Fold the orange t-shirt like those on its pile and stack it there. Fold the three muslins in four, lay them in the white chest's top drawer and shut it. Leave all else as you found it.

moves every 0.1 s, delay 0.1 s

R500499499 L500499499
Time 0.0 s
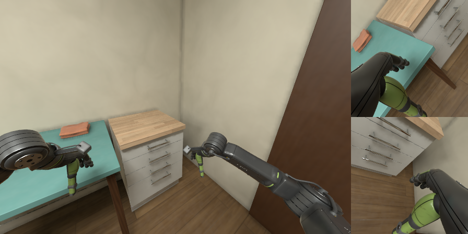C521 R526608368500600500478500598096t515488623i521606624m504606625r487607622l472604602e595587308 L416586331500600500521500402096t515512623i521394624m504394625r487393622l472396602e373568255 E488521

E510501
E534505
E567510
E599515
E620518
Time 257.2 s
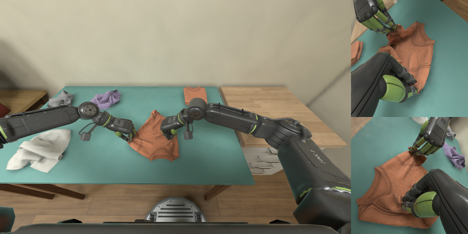C548 R494622331499600501401499517000t515539625i520551626m503549626r488547622l472549609e588580304 L442628331500600500400500492000t514464625i521449626m504451626r487453622l473451609e375555275 E500548

R532483501500497500500 L502484502500499500500
R533484501500497500500 L502484503
R535485502 L503483504500500499500
R537487504500498501500 L503483504
R538488506500498502500 L503482505500500498500
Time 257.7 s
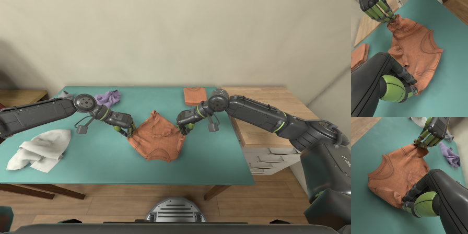C548 R512614332499600501401499512000t515539625i520551626m503549626r488547622l472549609e602575298 L443619333501600500400501491000t514464625i521449626m504451626r487453622l473451609e375553275 E500548

R538488507500498502500 L504481507500500497500
R536488507500498503500 L503481506501500497500
R533487507500498503500 L503480505501500497500e501494501
R528484504500499503500 L502478503500500497500e501492501
R522482502500500504500 L502476502500500496500
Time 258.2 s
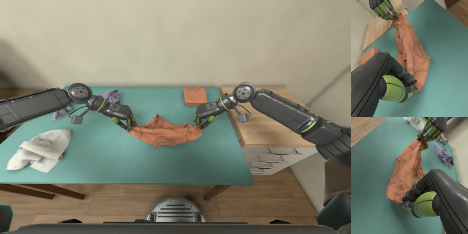C548 R530607336493600501401493509000t515539625i520551626m503549626r488547622l472549609e613572288 L444609336506600501401506491000t514464625i521449626m504451626r487453622l473451609e375551276 E500548

R518478501500500505500 L502472501501500495500
R515473500500500505500 L502469499501500494500
R512467499501500506500e508487493 L501465499500500493500
R511464499501500507500 L501463499500500493500
R509463499501500508500 L501462499501500493500
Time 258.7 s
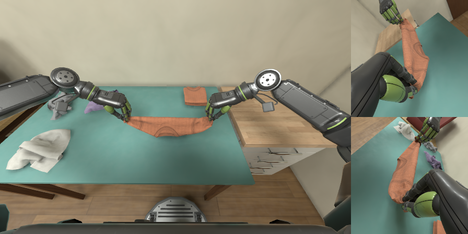C548 R539592337483598502402482508000t515539625i520551626m503549627r488547622l472549609e618567282 L445592337517598502402517491000t514464625i521449626m504451626r487453622l473451609e374548273 E500548

R507464499500500508500 L501463499501500492500
R506466497500500507500 L500465498500500493500e498493495
R504468495500500506500 L500467495500500494500e498491494
R503468490501500505500 L501468491501500494500
R503469486501500505500 L501469486500500494500
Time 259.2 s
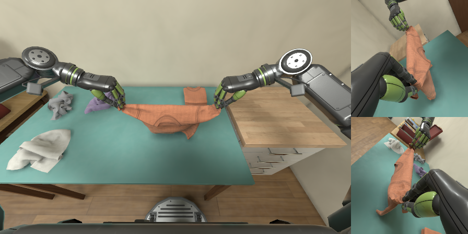C548 R541575336470595503405470508000t515539625i520551626m503549627r488547622l472549609e621563280 L446575336529596503405529492000t514463625i521449626m504451627r487453622l473451609e373545271 E500548

R503469481500500505500 L500468481500500495500
R502470478500499505500 L500469478500500495500
R502470476500500505500 L501471476501500495500
R502472475500500505500 L500472475501500495500
R501478479500500504500 L500477479500500496500
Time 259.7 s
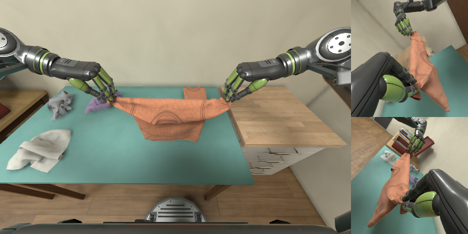C548 R542557324461592504408460508000t515539625i520551626m503549627r488547622l472549609e625559274 L447557324539592504409540492000t514463625i521449626m504451627r487453622l473451609e370544263 E500548

R501485485500500503500 L500485485
R500492492 L501493493
L500497498
L500499499500500499500
L500499499
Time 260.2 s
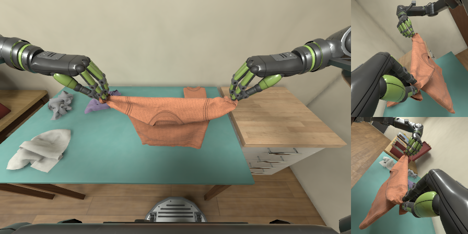C548 R542552319457590504410457507000t515539625i520551626m503549627r488547622l472549609e626558270 L447551319542591504410542492000t514463625i521449626m504451627r487453622l473451609e369545259 E500548

hold
hold
R501499499
hold
L499499498
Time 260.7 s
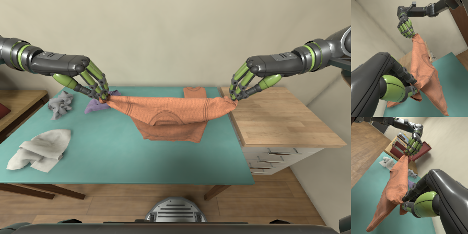C548 R542552319457590504410457508000t515539625i520551626m503549627r488547622l472549609e626558271 L447551319543590504410543492000t514463625i521449626m504451627r487453622l473451609e369545259 E500548

L499499498
hold
hold
hold
hold
